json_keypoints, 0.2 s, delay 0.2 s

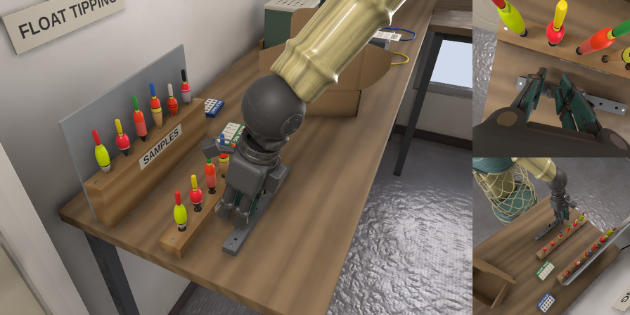R 780 -115 847, 26 -3 -97, -13 -99 0, 28. Camera 603 321 1333, 29 -73 -62, -94 -35 -3
{"arm": {"points": [748.4, -110.8, 962.4, 782.7, -91.1, 846.7, 776.4, -138.2, 846.6]}}

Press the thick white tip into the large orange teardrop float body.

{"arm": {"points": [747.5, -109.9, 962.1, 780.8, -103.4, 846.4, 777.9, -125.4, 846.5]}}
